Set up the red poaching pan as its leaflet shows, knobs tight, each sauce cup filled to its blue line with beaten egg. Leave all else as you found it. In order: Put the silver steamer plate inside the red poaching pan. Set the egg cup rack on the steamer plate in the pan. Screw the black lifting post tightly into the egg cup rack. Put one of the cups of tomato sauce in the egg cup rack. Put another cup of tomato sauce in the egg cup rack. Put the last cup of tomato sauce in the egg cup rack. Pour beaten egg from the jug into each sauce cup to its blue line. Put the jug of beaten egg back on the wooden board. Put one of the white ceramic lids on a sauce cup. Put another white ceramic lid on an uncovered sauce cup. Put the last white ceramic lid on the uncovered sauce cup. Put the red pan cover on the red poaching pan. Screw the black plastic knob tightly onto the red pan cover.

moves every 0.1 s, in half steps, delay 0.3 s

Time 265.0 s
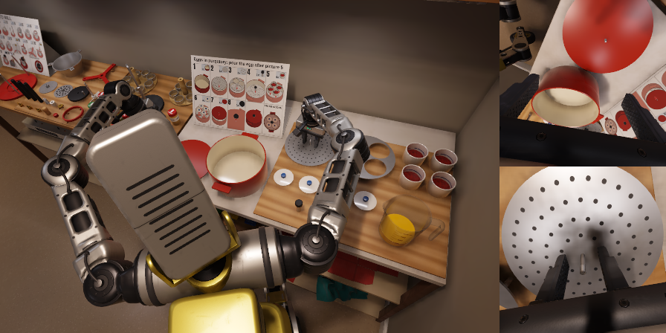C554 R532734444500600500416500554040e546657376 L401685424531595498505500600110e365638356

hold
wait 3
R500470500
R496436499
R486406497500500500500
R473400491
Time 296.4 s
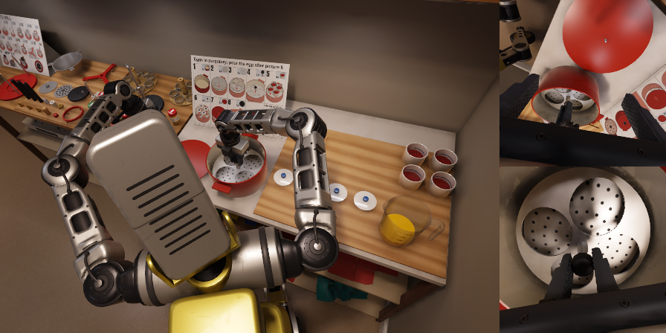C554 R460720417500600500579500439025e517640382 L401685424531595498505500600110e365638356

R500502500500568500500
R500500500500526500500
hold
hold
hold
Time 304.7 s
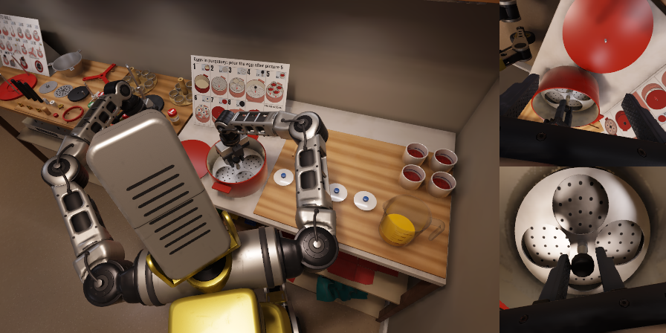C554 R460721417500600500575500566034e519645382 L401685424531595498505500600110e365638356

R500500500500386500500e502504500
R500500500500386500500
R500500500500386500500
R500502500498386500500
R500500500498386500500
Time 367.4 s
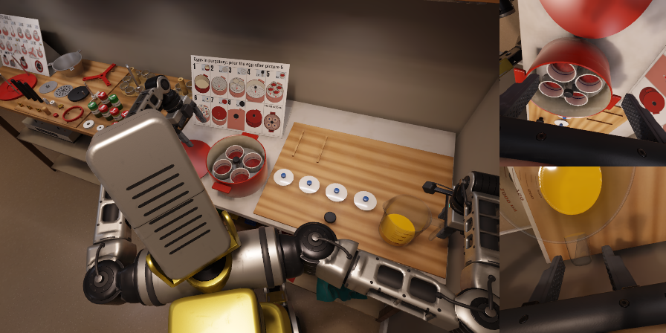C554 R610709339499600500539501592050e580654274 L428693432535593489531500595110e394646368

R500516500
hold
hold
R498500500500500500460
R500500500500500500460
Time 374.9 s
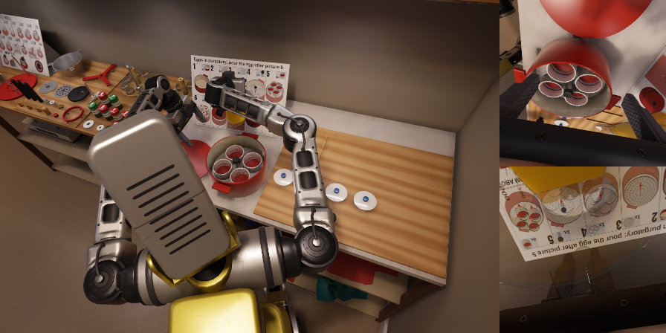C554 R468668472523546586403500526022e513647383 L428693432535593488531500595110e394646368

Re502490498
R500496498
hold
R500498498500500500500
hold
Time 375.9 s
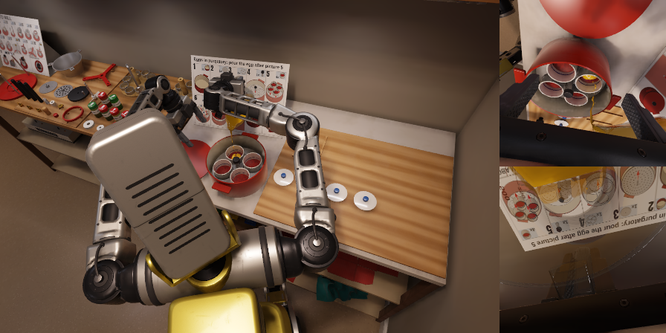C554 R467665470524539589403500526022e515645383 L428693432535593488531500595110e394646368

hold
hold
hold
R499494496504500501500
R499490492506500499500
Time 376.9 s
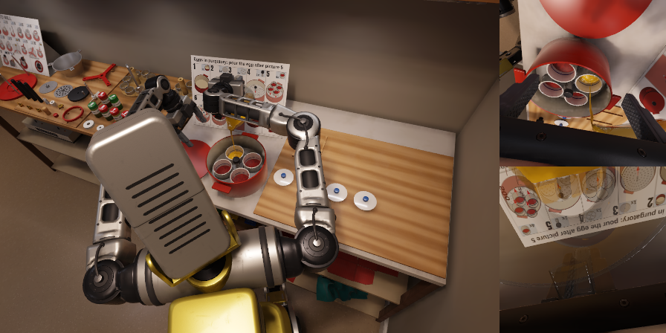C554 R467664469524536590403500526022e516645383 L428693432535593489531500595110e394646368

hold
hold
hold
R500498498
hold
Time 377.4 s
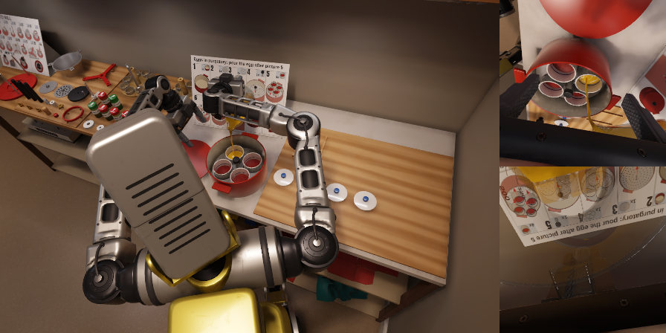C554 R467664469524535590403500526022e516645383 L428693432535593488531500595110e394646368

hold
hold
R501504504496500501500
R502512511489500502500
R502516513487500504500
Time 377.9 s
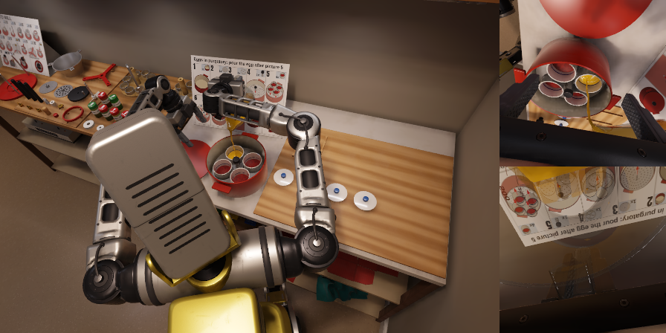C554 R467664468524535590403500526022e516645383 L428693432535593488531500595110e394646368

R504516513487500504500
R502512511489500502500
R501508506491500502500
R500504502
R500502498
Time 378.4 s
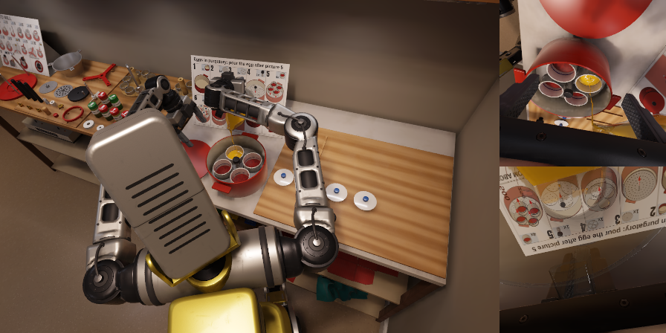C554 R468667471523544587403500526022e515646383 L428693432535593489531500595110e394646368

R491502484
R479502470
R473500460
R471500458
R471502458
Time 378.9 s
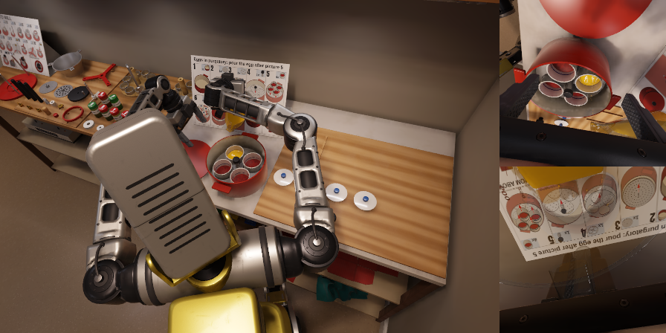C554 R467669471523547585403500526022e514646383 L428693432535593488531500595110e394646368

R471504460
R474502463
R478500465
R485492473504500499500
R491486482511500498500
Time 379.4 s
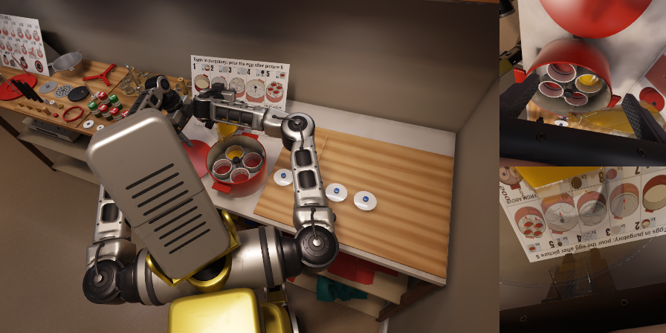C554 R460670460523547585403500526022e512646383 L428693432535593488531500595110e394646368

R497482485513500496500e500486498
R497480485513500496500e501478496
R497480485513500496500e497474495
R496484487511500498500e499480496
R498490491
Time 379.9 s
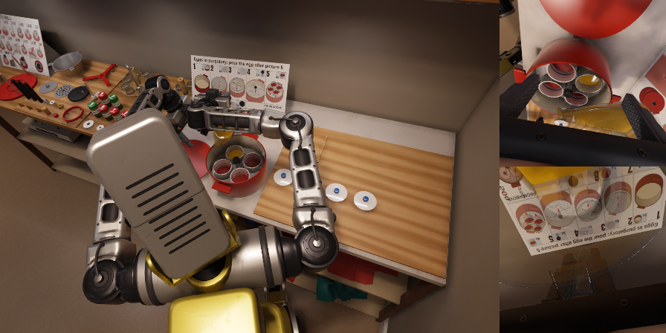C554 R456667453524539589403500526022e512644382 L428693432535593488531500595110e394646368

R498494498502500498500
hold
R500498498
hold
R500496498502500500500
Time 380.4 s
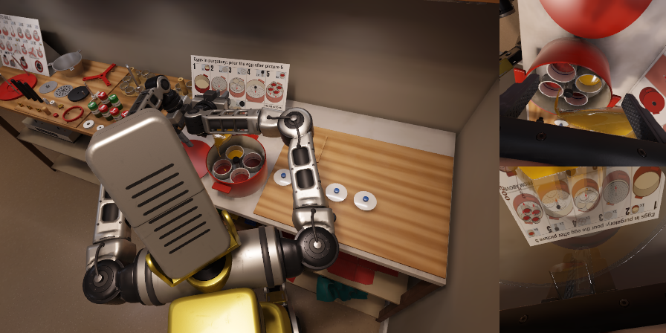C554 R455665451524533591403500526022e511640382 L428693432535593488531500595110e394646368

hold
hold
R500498498
Re496488497
R500498498502500500500
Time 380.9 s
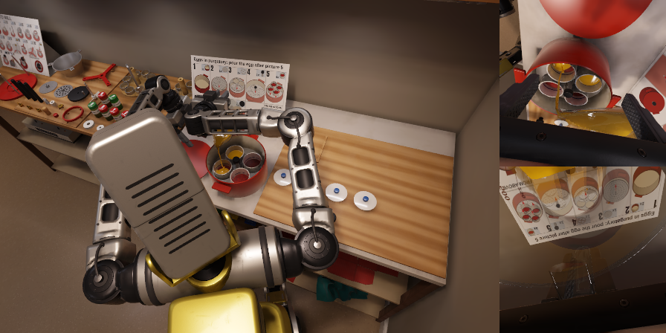C554 R455664451524532592403500526022e511640382 L428693432535593488531500595110e394646368

hold
hold
hold
R500496498500500498500
R499496496502500498500
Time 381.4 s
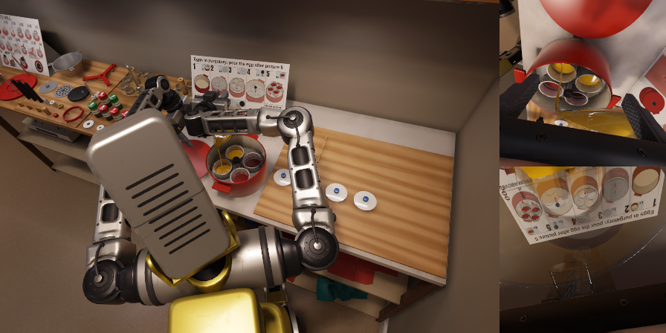C554 R455664451524531592403499526022e511638381 L428693432535593488531500595110e394646368

R498496498
hold
R500500500498502500500
R500500500
R500500500500500500500
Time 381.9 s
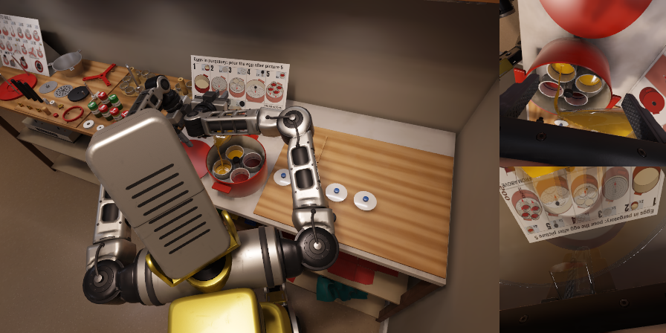C554 R455664451524530592403500526022e511638381 L428693432535593489531500595110e394646368

hold
hold
R501504504494500501500
R504510511489500504500
R503516515487500506500
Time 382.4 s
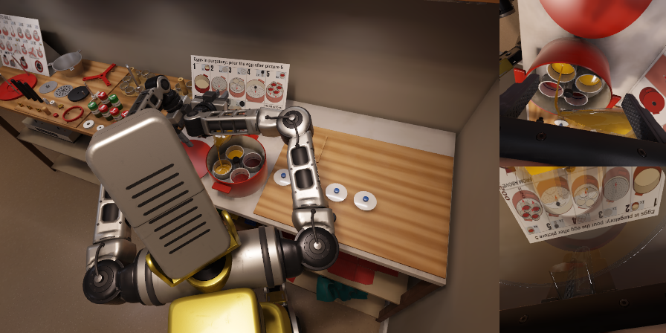C554 R455664451525531592403500526022e511638381 L428693432535593488531500595110e394646368

R504516513487500504500
R502512511489500502500
R503508507491500502500
R501506504
R504502501
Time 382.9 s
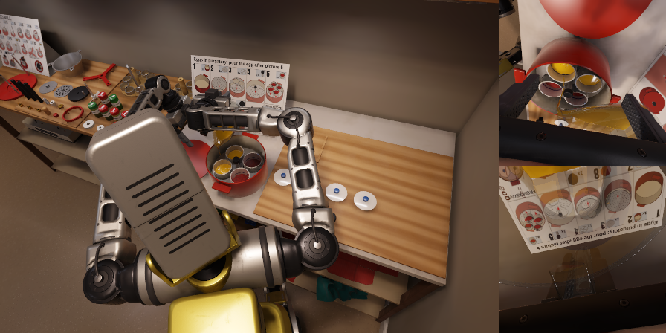C554 R456668454524540588403500526022e511640382 L428693432535593488531500595110e394646368

R516502491
R531500477498500500500
R540500471
R542500469
R542502469
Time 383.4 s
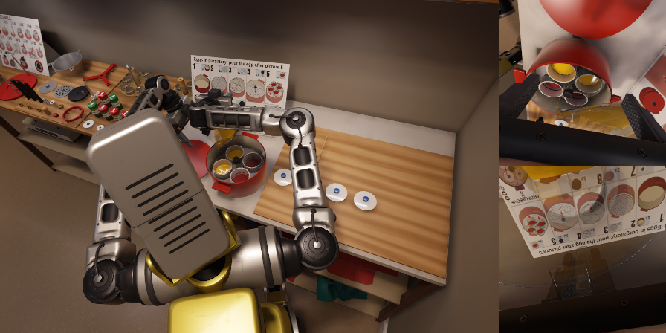C554 R458669453523543587403500526022e512640382 L428693432535593488531500595110e394646368

R544504469
R542504473
R537502474
R520494479504500499500
R505484483511500498500
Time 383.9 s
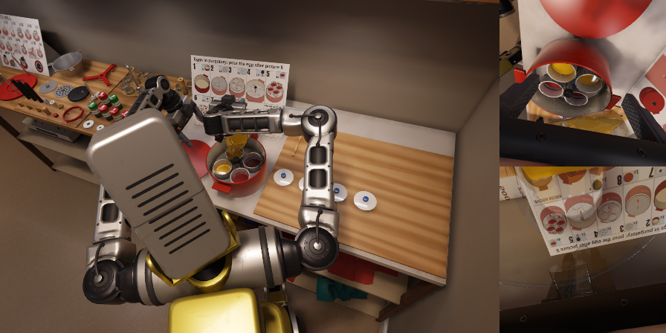C554 R470670445523544587403500526022e525639381 L428693432535593488531500595110e394646368

R497480485515500497500
R495480485513500496500e490484498
R495482485513500496500e489478496
R495482485513500496500e489478496
R496488489509500498500e491482496
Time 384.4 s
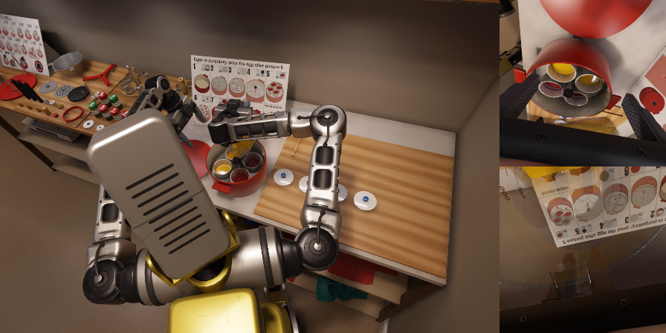C554 R473667440524536590403500526022e531637379 L428693432535593488531500595110e394646368

R499492494504500499500e493480495
Re493482495
hold
R498498498502500500500
Re494490497
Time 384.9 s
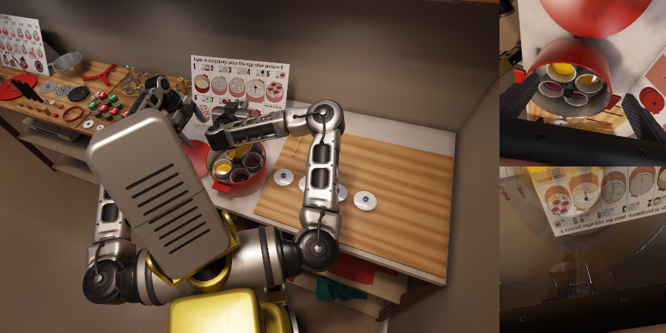C554 R472664438525528593403500526022e528632378 L428693432535593489531500595110e394646368

R500498498
R500496498
R500496498502500498500
hold
R498498498
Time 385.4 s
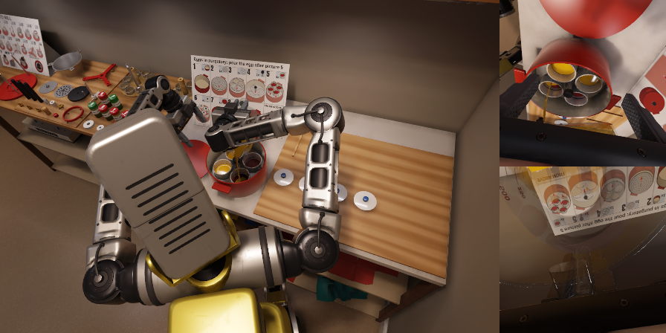C554 R472664437525527593403500526022e527629377 L428693432535593488531500595110e394646368

R498498498
hold
hold
R501496496502500498500
R499494494504500499500e492490497
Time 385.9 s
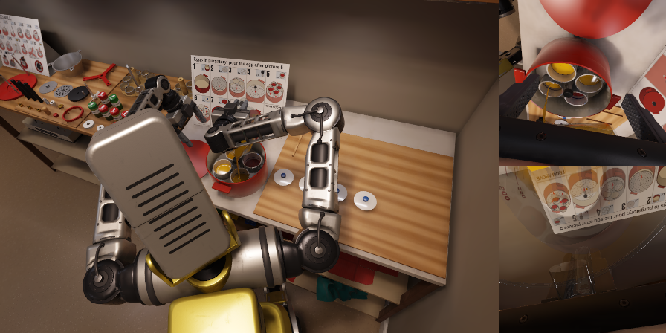C554 R472664437525526593403500526022e527629377 L428693432535593489531500595110e394646368

R499494496e491484494
R498496498502500500500e491484494
Re494490497
hold
hold
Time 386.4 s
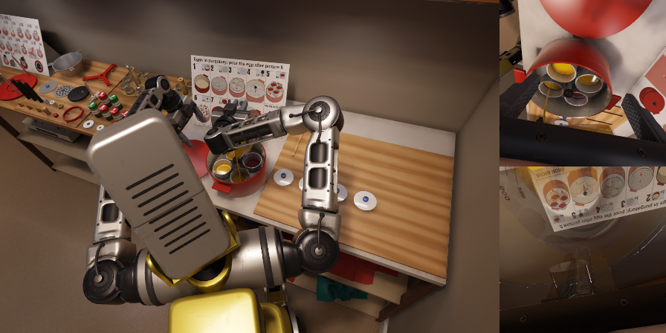C554 R472663436525524594403500526022e526627377 L428693432535593488531500595110e394646368

hold
hold
R502500502
R502502502498500500500
R502502502
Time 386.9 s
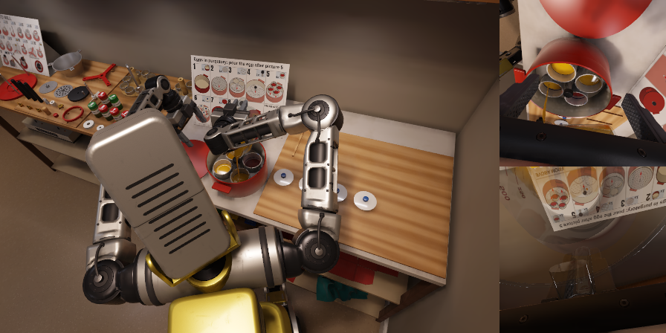C554 R472663436525524594403500526022e526626376 L428693432535593489531500595110e394646368

R500500502498500502500
R502502502498500502500
R503506507493500503500
R504512513489500502500
R503514515487500504500
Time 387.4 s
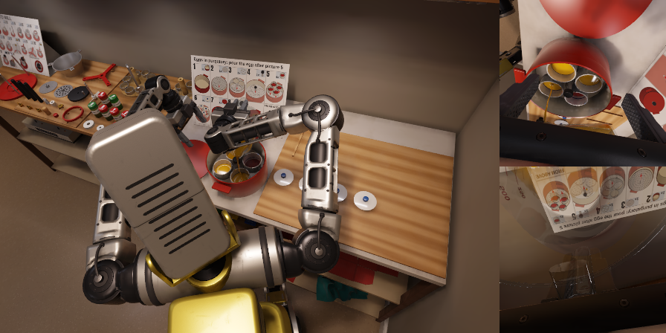C554 R472663437525525594403500526022e526626376 L428693432535593489531500595110e394646368

R503516515487500504500
R502512511489500502500
R502510509491500502500
hold
R503502505
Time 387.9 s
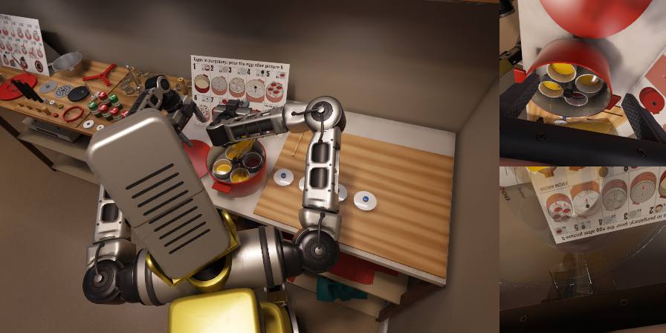C554 R473667440524535590403500526022e528628377 L428693432535593489531500595110e394646368

R511502516
R522504533498500500500
R527504542
R529502542
R529502542
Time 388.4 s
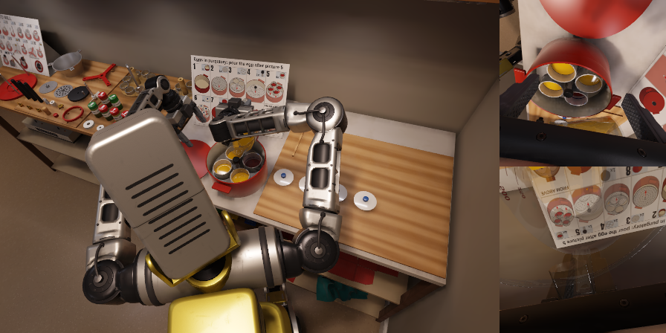C554 R475668443524538589403500526022e529629377 L428693432535593489531500595110e394646368

R527504542
R525504539
R522500533502500500500
R514492513506500499500
R501486494511500498500
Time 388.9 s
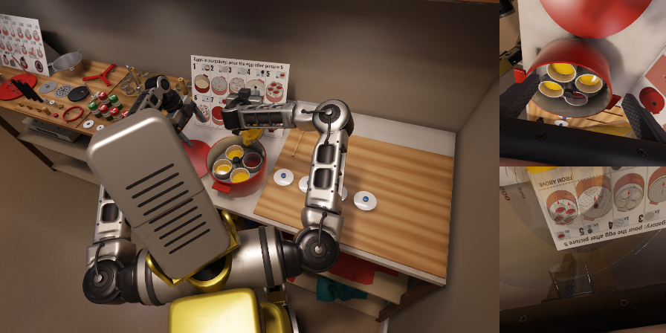C554 R482670455524539589403500526022e533631377 L428693432535593489531500595110e394646368

R495482485513500496500
R493482482513500496500
R495482483513500496500
R495482485513500496500
R496486487511500496500
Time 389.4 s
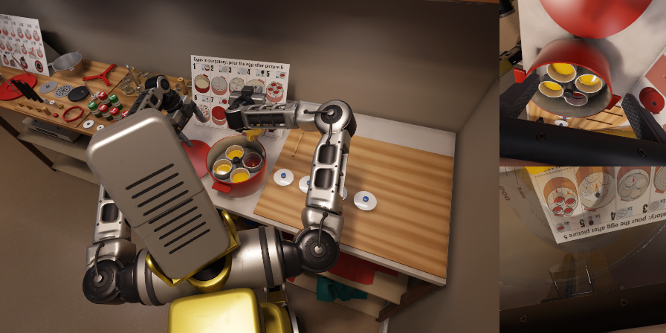C554 R484667456524531592403500526022e534632377 L428693432535593489531500595110e394646368

R498490489509502498500
R499494494506502499500
R499496496
hold
R498498498502498498500
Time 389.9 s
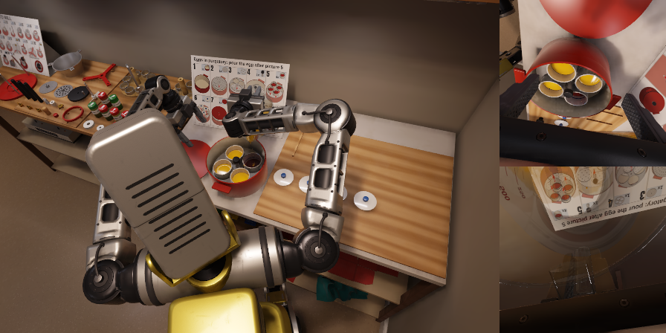C554 R483664453525521594403500526022e533631376 L428693432535593488531500595110e394646368

R498498498
R500498498
R500496498502502500500
hold
R500498498
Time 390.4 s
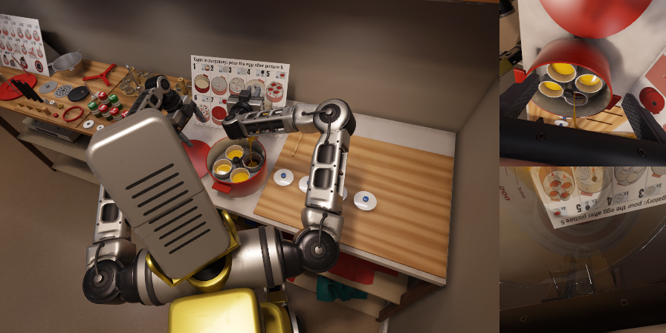C554 R483663452525519595403500526022e533630376 L428693432535593488531500595110e394646368

hold
hold
hold
R499496496502500498500
R498494491506500499500
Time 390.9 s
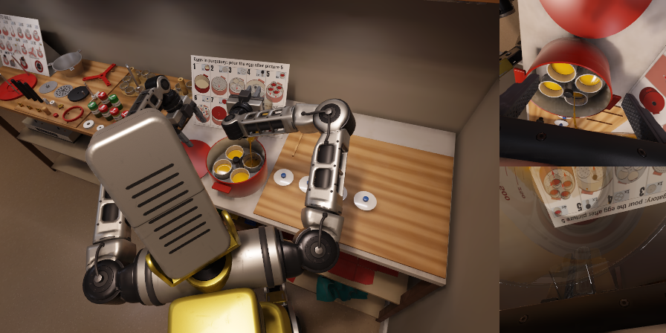C554 R483663452526518595404500526022e533630376 L428693432535593489531500595110e394646368

hold
R498498498
hold
hold
hold
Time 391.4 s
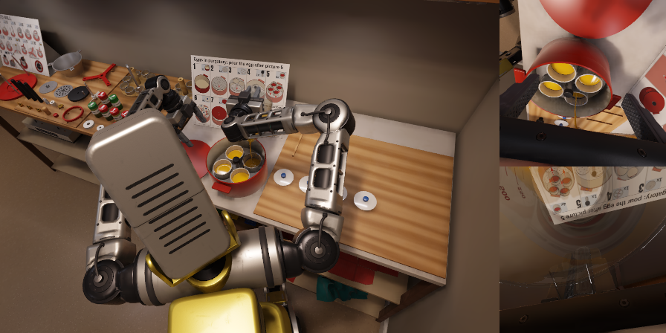C554 R482662451526516595404500526022e533630376 L428693432535593489531500595110e394646368

R500500502
R500500502498500500500
R500502502
R500500502498498500500
R501502504498498502500
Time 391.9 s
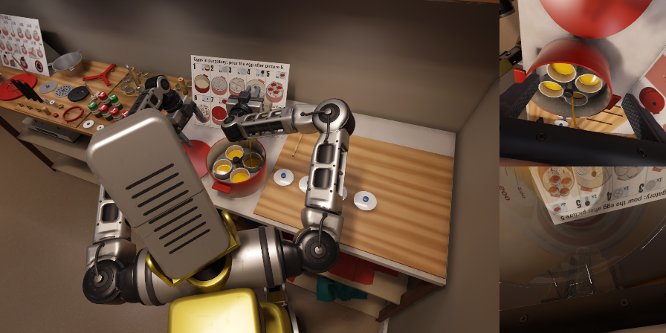C554 R482663451526516595404500526022e533630376 L428693432535593489531500595110e394646368

R504506509493500503500
R504512513489500504500
R503514515487500504500
R505514515487500504500
R504510513489500502500
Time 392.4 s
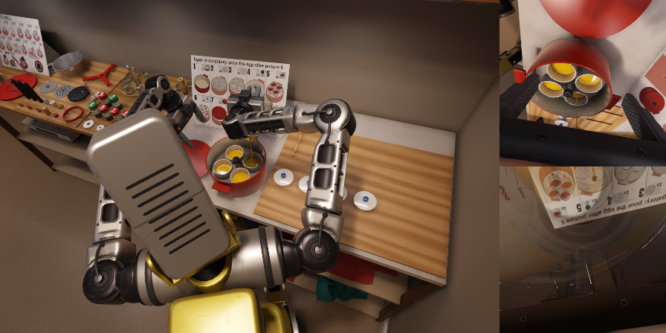C554 R483663452525519595403500526022e533631376 L428693432535593489531500595110e394646368

R502508509492500501500
R501504504496500501500
R499502504496500501500
R503502507493500503500
R502504511489500502500
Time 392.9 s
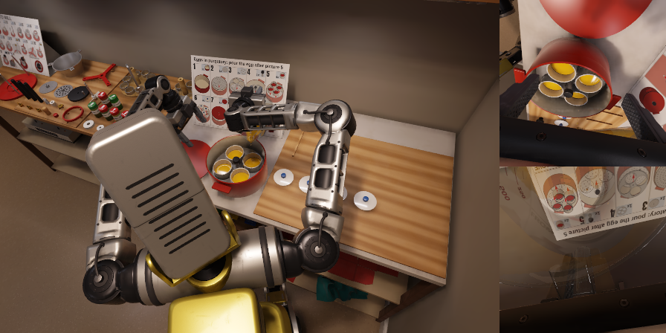C554 R484667456525530592403500526022e534631377 L428693432535593489531500595110e394646368

R503506515487500504500
R502508513487500504500
R503504507
hold
R500498500
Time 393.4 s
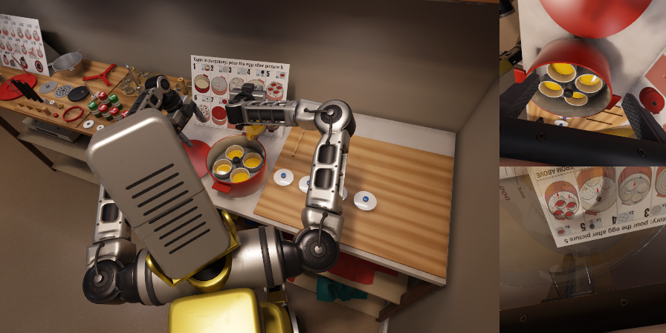C554 R484668459524538589403500526022e534632377 L428693432535593489531500595110e394646368

hold
R502500500498500502500 L498502500500500500460
R519504497491504502500 L483520503503500507460
R542508495483510505500 L462544505505500515460
R561510491474514507500 L446564508508500524460
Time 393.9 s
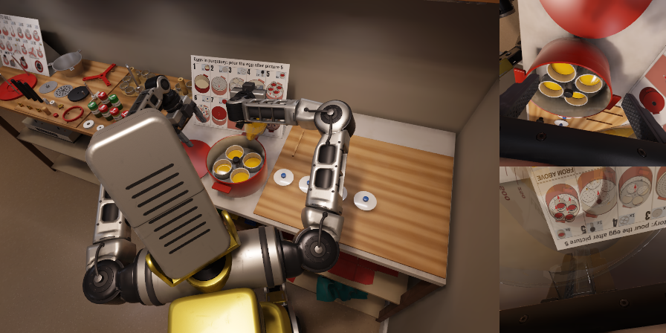C554 R485669459524540588403500526022e534632377 L428693432535593489531500595109e394646368

R571514489472518511500 L433576512509500530500
R578516484469520513500 L429582511510500532500e482518501
R579520478469520513500 L429580511511500530500e482516499
R578518474471518513500 L439566509509500526500
R577522469471518515500 L456548508507500520500
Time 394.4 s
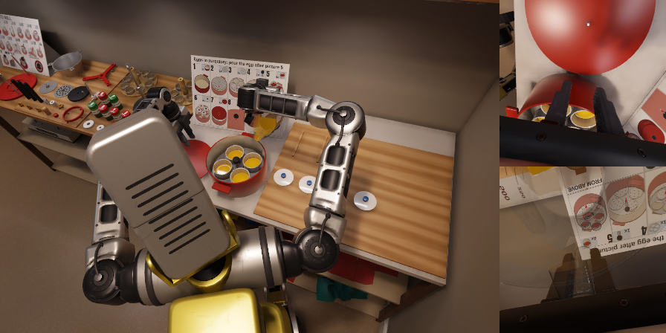C554 R498672457530558576407500537022e540632375 L415707434517598494531500595030e389649368

R578522465470520517500 L475526505504500511500
R577524459470520517500
R580524452472522517500
R584526442476524518500
R587524437481526517500
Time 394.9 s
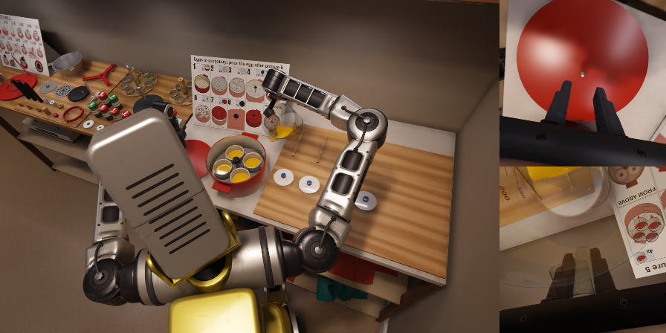C554 R519678449531580551415500552022e551634370 L403721436500600500531500595030e386653367

R586524432481526515500
R584522428483528513500e556514447
R583522426488528512500e556516441
R581520425490528510500e554522437
R579520423492528509500e551528434
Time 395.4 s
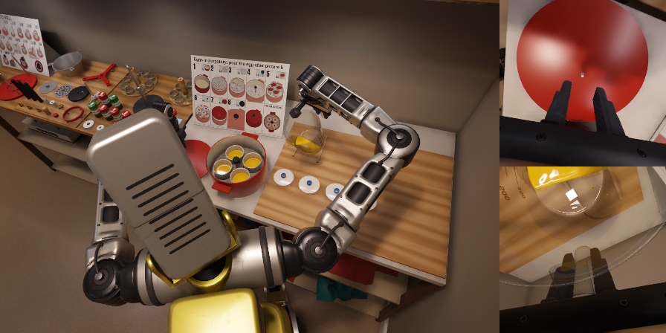C554 R539684435527592530427499568022e566638360 L403721436500600500531500595030e386653367

R575518422494530509500
R576520418494530509500
R574520418494530509500
R572518418494530509500 L500500500
R568518415494530509500
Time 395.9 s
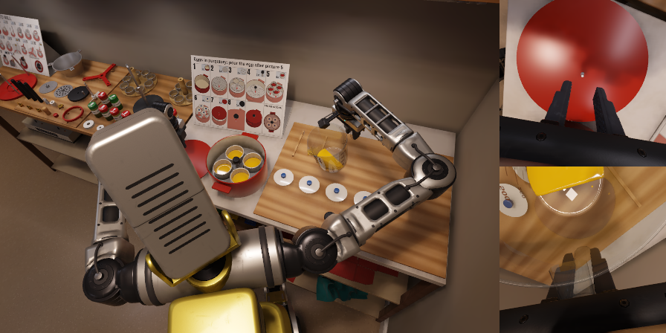C554 R563690413524596515450499586022e580645343 L403721436500600500531500595030e386653367

R567520413496530509500
R565520412496532509500
R561520412496532509500e506548422
R559522409498532510500e500550425
R557522409498532510500e494540420
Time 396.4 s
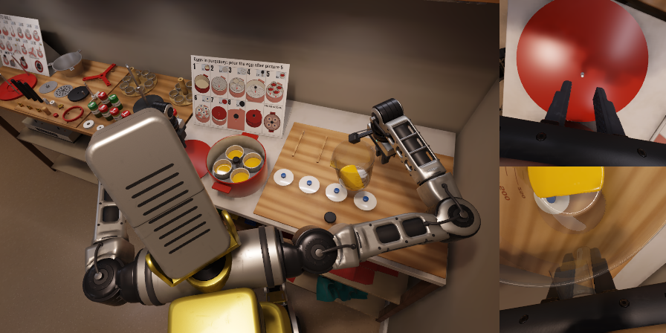C554 R582695391519598506475499597022e588656321 L403721436500600500531500595030e386653367

R555520409498532510500e491518417
R552522406500534510500e487500414
R550522405500534512500e484488412
R548520405502534513500e479476415
R546522407502534511500e474470418
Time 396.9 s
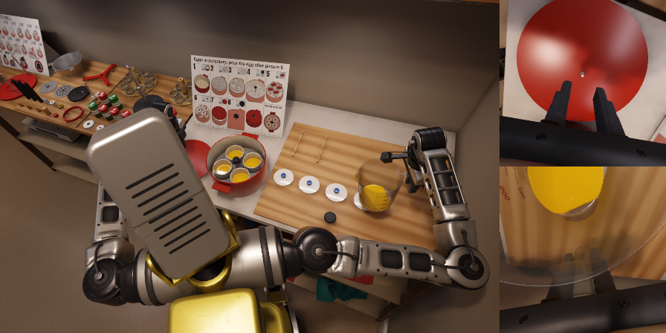C554 R596701369512599500502500600022e588666300 L403720436500600500531500595030e386653367

R541528410502534509500e473478428
R530546434502526509500e477498449
R517562464501514506500e486514475
R504560489
R501550496
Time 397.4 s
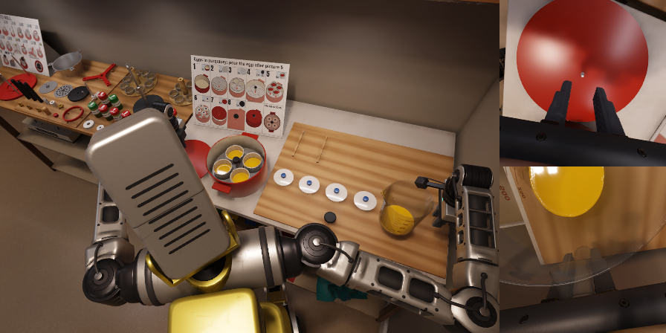C554 R609709342502600500536500593022e582661277 L403721436500600500531500595030e386653367

R498534500
R498524500
R500512502
hold
hold
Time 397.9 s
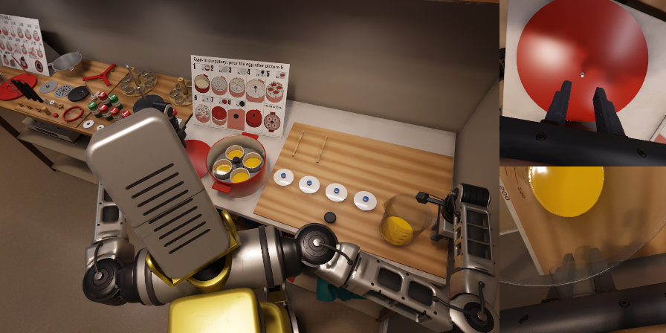C554 R611722339500600500539500592022e580663274 L403721436500600500531500595030e386653367

hold
R498500500502500500528
hold
hold
hold
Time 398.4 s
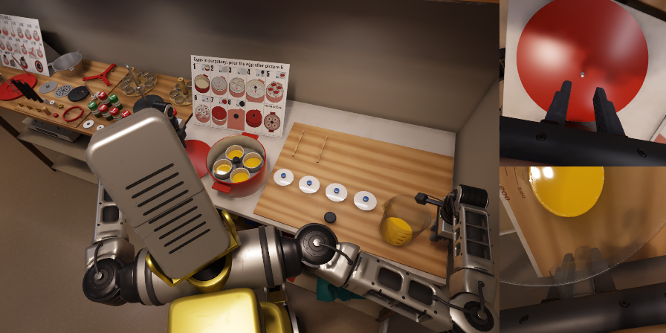C554 R611723340500600500539500592022e580663275 L403721436500600500531500595030e386653367

R500488500
R500460500
R500430500e502494502
R495410503500496500500e503492505
R485406514500482500500e508476512
